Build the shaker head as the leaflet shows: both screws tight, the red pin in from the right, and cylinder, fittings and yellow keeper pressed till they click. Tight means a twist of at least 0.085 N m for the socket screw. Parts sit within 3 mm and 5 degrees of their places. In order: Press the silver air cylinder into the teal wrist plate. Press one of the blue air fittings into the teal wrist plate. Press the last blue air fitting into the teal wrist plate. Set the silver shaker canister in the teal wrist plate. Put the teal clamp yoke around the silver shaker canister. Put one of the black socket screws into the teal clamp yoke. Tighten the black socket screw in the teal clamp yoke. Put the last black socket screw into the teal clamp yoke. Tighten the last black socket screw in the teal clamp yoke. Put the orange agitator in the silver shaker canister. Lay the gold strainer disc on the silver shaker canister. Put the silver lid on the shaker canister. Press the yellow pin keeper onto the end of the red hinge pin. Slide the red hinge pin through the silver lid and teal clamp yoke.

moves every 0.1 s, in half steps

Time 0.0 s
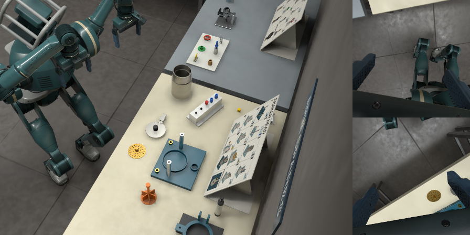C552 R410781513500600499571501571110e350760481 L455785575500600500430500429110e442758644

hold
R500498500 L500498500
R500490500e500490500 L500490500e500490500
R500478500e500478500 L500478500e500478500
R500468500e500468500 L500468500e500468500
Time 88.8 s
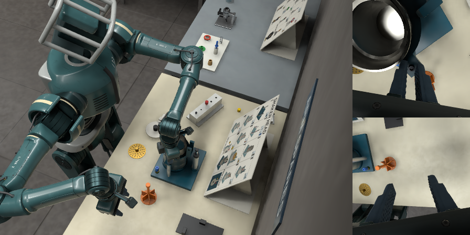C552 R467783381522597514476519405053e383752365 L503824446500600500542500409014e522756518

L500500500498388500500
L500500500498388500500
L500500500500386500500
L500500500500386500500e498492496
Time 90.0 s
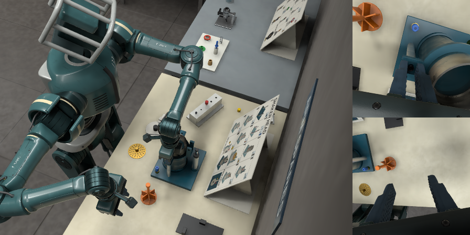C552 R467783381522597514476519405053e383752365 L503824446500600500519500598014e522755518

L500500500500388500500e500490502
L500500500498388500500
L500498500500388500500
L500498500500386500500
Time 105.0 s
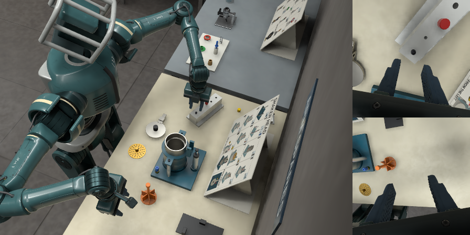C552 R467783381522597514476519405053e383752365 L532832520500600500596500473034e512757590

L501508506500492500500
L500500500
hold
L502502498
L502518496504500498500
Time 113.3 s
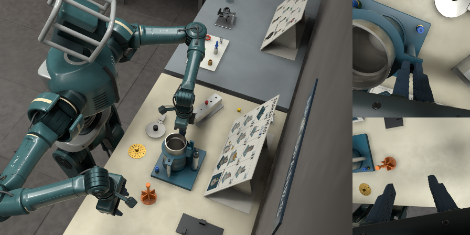C552 R467783381522597514476519405053e383751365 L516823480499600500532500595008e526756554

L500506500500610500500
L502506500498608500500
L502506500498608500500
L502506500500608500500
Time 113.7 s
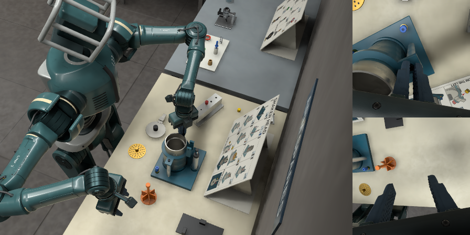C552 R467783381522597514476519405053e383751365 L516823480500600500590501543008e526756554

L502506500500608500500e500494496
L502506500500608500500
L502506500500610500500
L502506500500610502500
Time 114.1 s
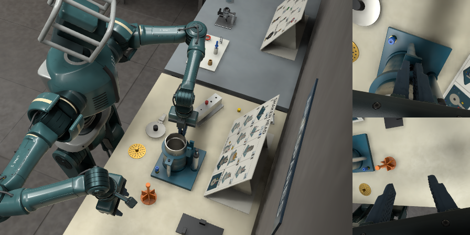C552 R467783381522597514476519405053e383751365 L516823480500600500594500466008e526755553

L502506500498608502500
L502504500498608500500e498492500
L502504500500608500500
L502504500500608500500
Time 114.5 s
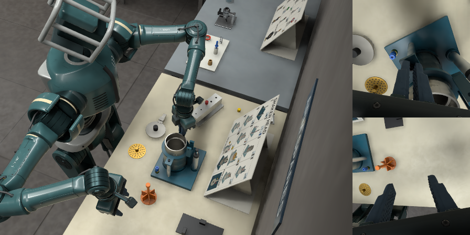C552 R467783381522597514476519405053e383751365 L516823480499600500541500409008e526754553

L502504500500608500500
L500504500500608500500
L500504500500608500500
L500504500500610500500
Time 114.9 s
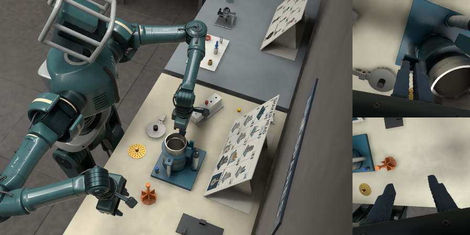C552 R467783381522597514476519405053e383751365 L516823480499600500464500407008e526754553

L500504500500610500500e500492498
L500502500498608502500
L500502500498608502500
L500502500500608500500
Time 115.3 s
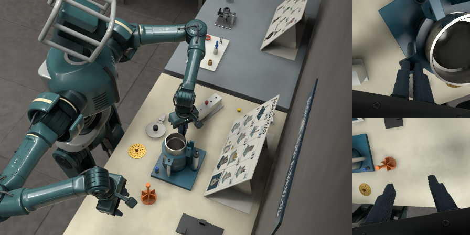C552 R467783381522597514476519405053e383751365 L516823480499600499408499461008e526753553

L500502500500600500500
L500502500500564500500
hold
hold
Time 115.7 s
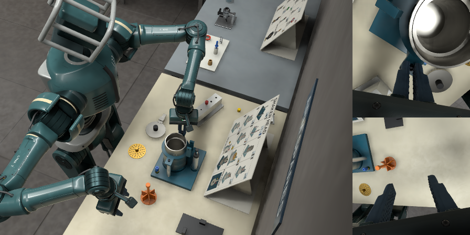C552 R467783381522597514476519405053e383751365 L516823480499600500400499498008e526753553

hold
L500502500500500500514
L500502500500500500506
hold
hold
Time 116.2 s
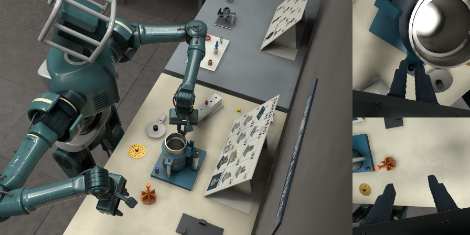C552 R467783381522597514476519405053e383751365 L516824480499600500400499499014e526753553

L500500500500474500500
L500500500500430500500
L502500500500398500500e500494502
L500500500500388500500
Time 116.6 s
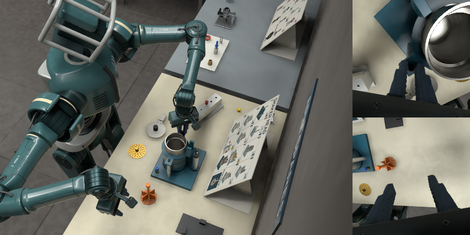C552 R467783381522597514476519405053e383751365 L516824480499600500406499466014e526753553

L500500500500388500500
L500500500502388500500
L500500500502386500500
L500500500500386500500
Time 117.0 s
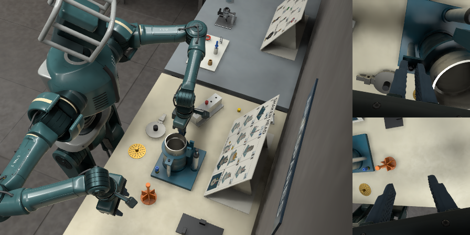C552 R467783381522597514476519405053e383751365 L516824480499600500472500404014e526754553

L500500500500386500500
L500500500500388500500e498498498
L500500500502388500500
L500498500502388500500
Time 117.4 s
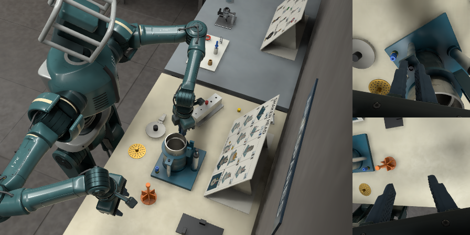C552 R467783381521597514476519405053e383751365 L516824480499600500553500415014e526754553

L500500500500386500500
L500500500500386498500
L500500500502388500500
L500500500502388500500e502496500
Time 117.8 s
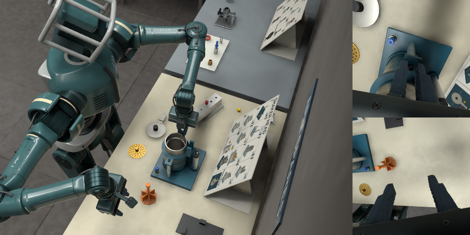C552 R467783381522597514476519405053e383751365 L516823480499600500598501482014e526755553

L500500500500386500500
L500500500500386498500
L500502500500388500500
L500500500500388500500
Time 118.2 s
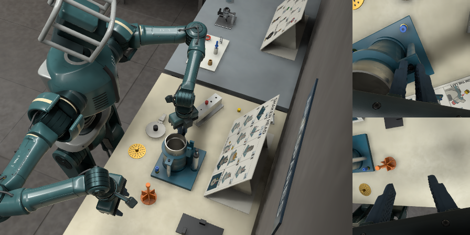C552 R467783381522597514476519405053e383751365 L516824480499600500579501561014e526756554

L500500500502386500500
L500500500502386500500e500498496
L500500500502388500500
L500498500500388500500
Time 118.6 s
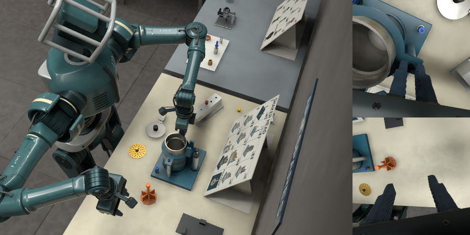C552 R467783381522597514476519405053e383751365 L516824480499600500507500600014e526756554

L500500500500388500500
L500500500502386500500
L500500500502386500500
L500500500500388500500e500498502
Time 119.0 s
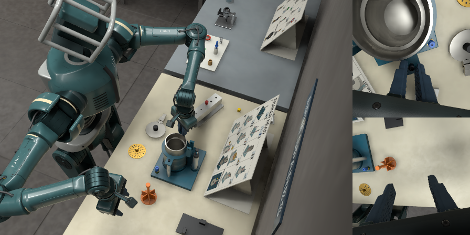C552 R467783381522597514476519405053e383751365 L516823480499600500438499579014e526758554

L500500500500412500500
L500500500500456500500
hold
hold
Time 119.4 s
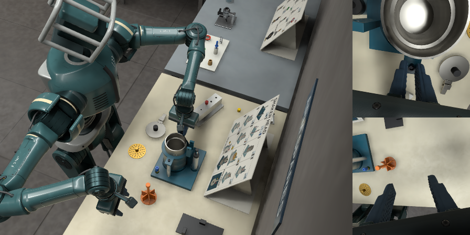C552 R467783381522597514476519405053e383751365 L516824480499600499408499539014e526758554

hold
L500500500500500500486
hold
hold
hold
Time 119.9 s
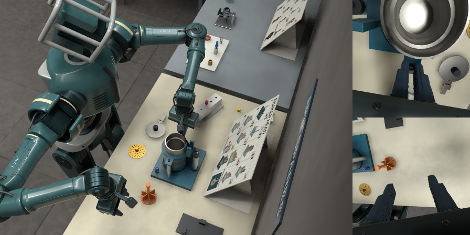C552 R467783381522597514476519405053e383751365 L516824480499600499408499539009e526758554

L500500500500526500500
L500500500500570500500
L500500500500602500500
L500500500500612500500
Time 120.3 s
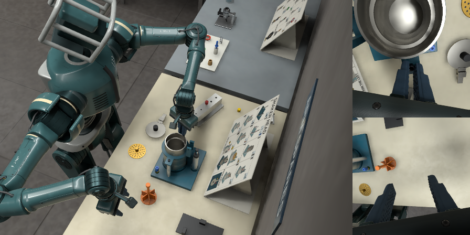C552 R467783381522597514476519405053e383751365 L516824480499600500433499575009e526757554

L500500500500612500500
L500500500498612500500e500494500
L500500500498612500500
L500500500498612500500
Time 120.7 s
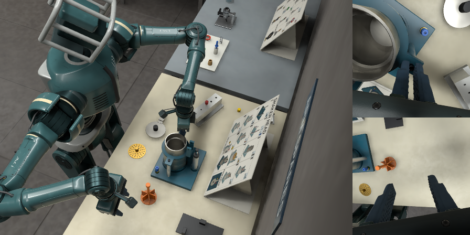C552 R467783381522597514476519405053e383751365 L516824480499600500510500599009e526757554

L500500500500614500500
L500500500500614500500e500492496
L500500500498612500500
L500500500498612502500
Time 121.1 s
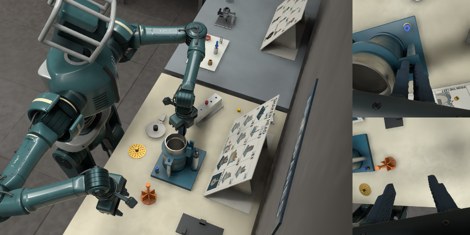C552 R467783381522597514476519405053e383751365 L516824480500600500581500559009e526756553

L500500500500614502500
L500500500500614500500
L500500500498612500500e502492500
L500500500498612500500
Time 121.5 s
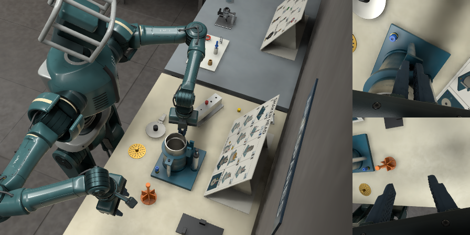C552 R467783381522597514476519405053e383751365 L516824480499600500598501479009e526755553

L500500500500612500500
L500500500500614500500
L502500500500614500500
L502500500498612500500e500494502
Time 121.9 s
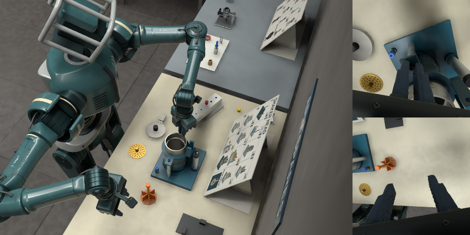C552 R467783381522597514476519405053e383751365 L516824480499600500550500413009e526755553

L502500500498612500500
L500500500500614500500
L500500500500614500500
L500500500500612500500
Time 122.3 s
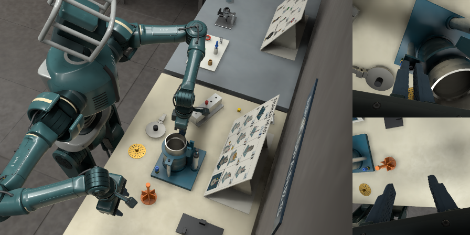C552 R467783381522597514476519405053e383751365 L516824480499600500469499405009e526754553

L500500500500612500500e500492500
L502500500500614500500
L500500500498614500500
L500500500498612502500
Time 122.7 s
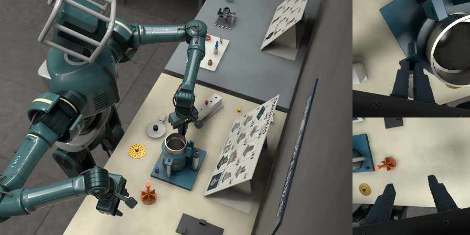C552 R467783381522597514476519405053e383751365 L516824480499600500409499459009e526753553

L500500500500588500500
L500500500500544500500
hold
hold
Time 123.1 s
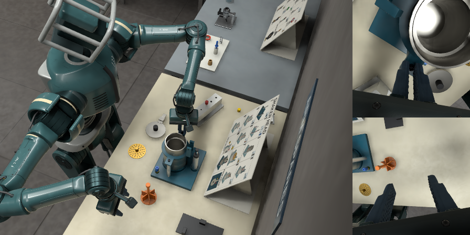C552 R467783381522597514476519405053e383751365 L516824480499600499400499498009e526753553

L500500500500500500514
L500500500500500500505
L500500500500492500500
L500500500500452500500
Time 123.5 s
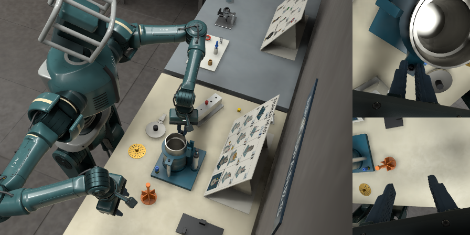C552 R467783381522597514476519405053e383751365 L516824480499600499400499496014e526753553

L500500500502412500500e500496498
L500500500502392500500
L500500500500388500500
L500500500500386500500
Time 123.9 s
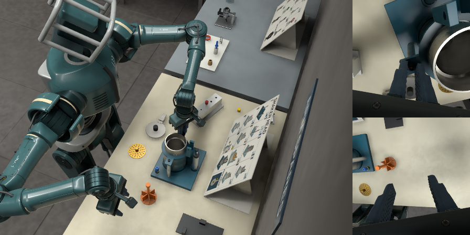C552 R467783381522597514476519405053e383751365 L516824480499600499428499431014e526753553

L500500500502386500500
L500500500502388500500e500500500
L500500500500388498500
L500500500500386498500
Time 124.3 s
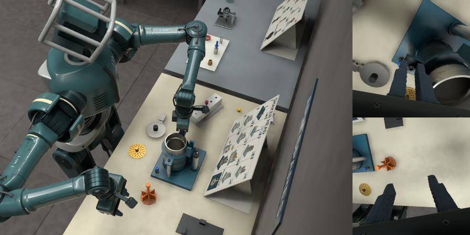C552 R467783381521597514476519405053e383752365 L516824480499600500503500400014e526754553

L500500500500386500500e500500500
L502500500500388500500
L500500500500388500500
L500500500502386500500
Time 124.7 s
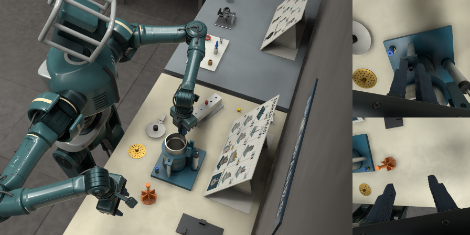C552 R467783381522597514476519405053e383751365 L516824480500600499576500436014e526755554

L500498500502386500500
L500500500500388500500e502498500
L500502500500388500500
L500500500500388500500
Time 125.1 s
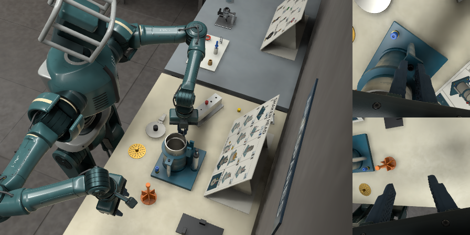C552 R467783381522597514476519405053e383751365 L516824480499600500599501513014e526755553

L500500500500386500500
L500500500500386500500
L500500500502388500500e500498496
L500500500502388500500
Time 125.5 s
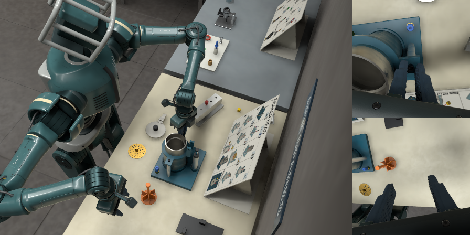C552 R467783381522597514476519405053e383751365 L516824480499600500556501583014e526756554

L500500500502386500500
L500500500500386500500
L500500500500388498500
L498500500502388500500
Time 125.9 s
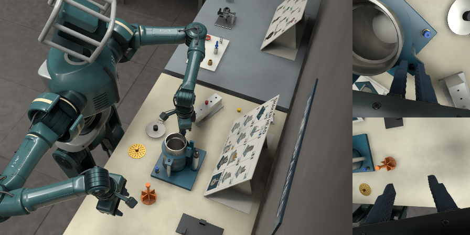C552 R467783381522597514476519405053e383751365 L516824480499600499476500597014e526757554

L498500500502388500500
L500500500500386500500e500500502
L500500500500394500500
L502500500500434500500
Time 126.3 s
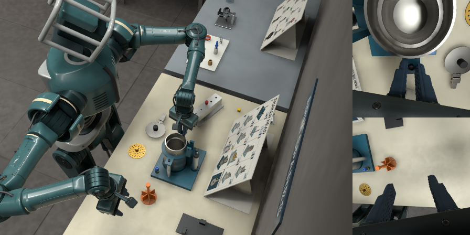C552 R467783381522597514476519405053e383751365 L516824480499600499413499549014e526758554

L500500500500476500500
hold
hold
L500500500500500500486
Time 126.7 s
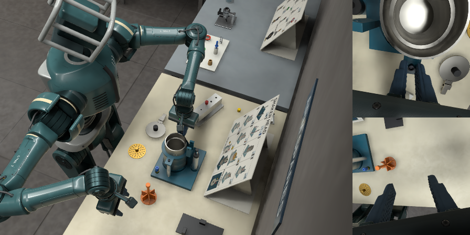C552 R467783381522597514476519405053e383751365 L516824480499600499408499539014e526758554

hold
hold
hold
L500500500500508500500
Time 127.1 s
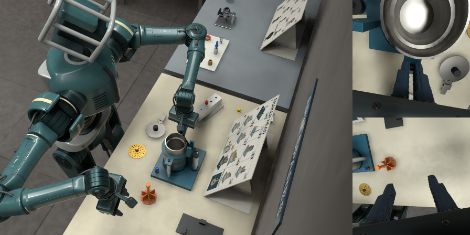C552 R467783381522597514476519405053e383751365 L516824480499600499408499539008e526758554

L500500500500548500500
L500500500500588500500
L500500500500608500500
L500500500500612500500e501490494
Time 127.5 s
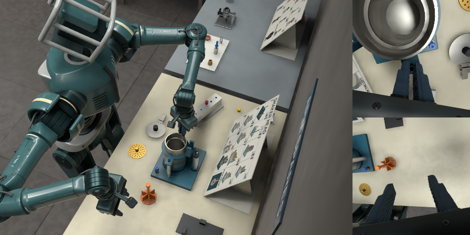C552 R467783381522597514476519405053e383751365 L516824480499600500441500581008e526758554

L500500500500614500500
L500500500500612500500
L500500500498612500500
L500500500498614500500
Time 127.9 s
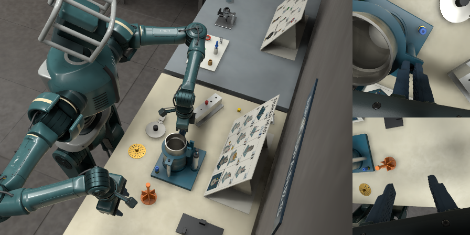C552 R467783381522597514476519405053e383751365 L516824480499600500521500598008e526757554

L500500500500614500500e502490500
L500500500500612500500
L500500500500612500500
L500500500500612500500
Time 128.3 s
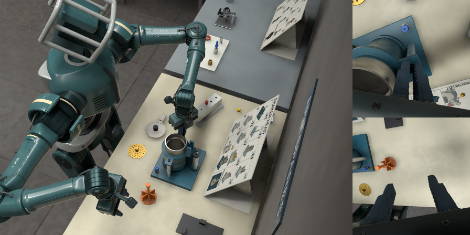C552 R467783381522597514476519405053e383752365 L516824480500600500587500550008e526755553

L500500500498614502500
L500500500498614502500e500494502
L500500500500612500500
L500500500500612500500
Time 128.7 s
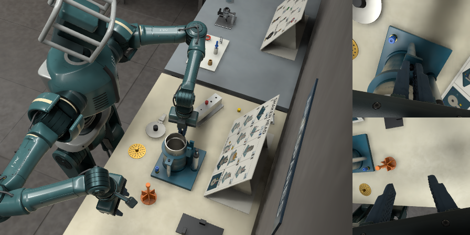C552 R467783381522597514476519405053e383751365 L516824480499600500595500469008e526755553

L500500500500614500500
L502500500498614500500
L502500500498612502500e500490504
L502500500500612500500
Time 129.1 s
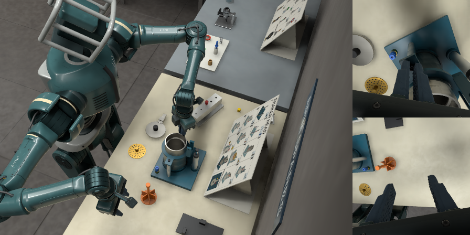C552 R467783381522597514476519405053e383751365 L516824480499600499541500409008e526754554

L502500500500614500500
L502500500500614500500
L502500500498612500500
L502500500498612500500
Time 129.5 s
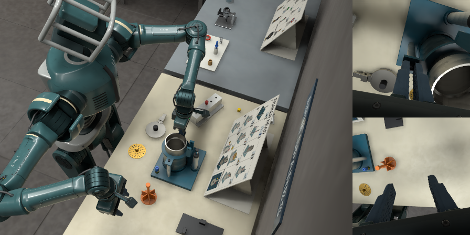C552 R467783381522597514476519405053e383751365 L516824480499600500459499409008e526754553

L502500500498612500500
L500500500500612500500e500492498
L500500500500612500500
L500500500498606500500
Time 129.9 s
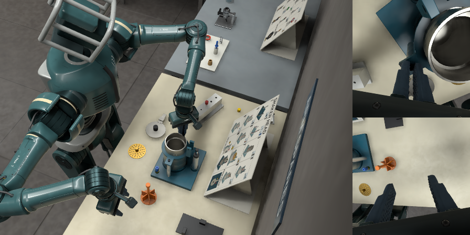C552 R467783381522597514476519405053e383751365 L516824480499600500405499469008e526753553

L500500500498568500500
hold
L500500500500504500500
hold
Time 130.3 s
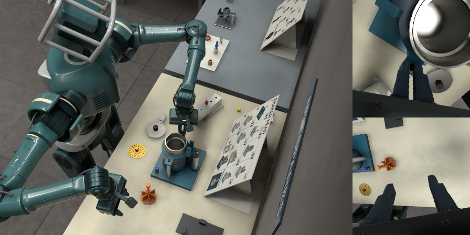C552 R467783381522597514476519405053e383751365 L516824480499600499400499498008e526753553

hold
L500500500500500500514
L500500500500500500506
hold
hold
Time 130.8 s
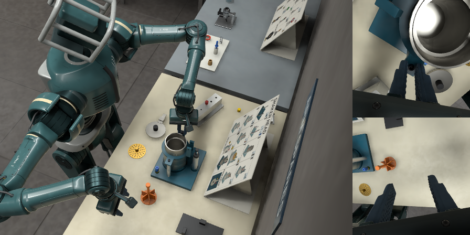C552 R467783381522597514476519405053e383751365 L516824480499600499400499498014e526753553

L500500500500492500500
L500500500500454500500
L500500500502412500500
L500502500502390500500e500498498
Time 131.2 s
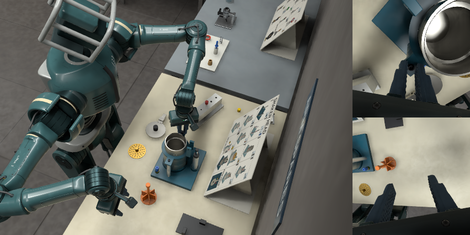C552 R467783381522597514476519405053e383751365 L516824480499600500406499466014e526754553

L500502500500386500500
L500500500500388500500
L500500500502388500500
L500500500502386500500
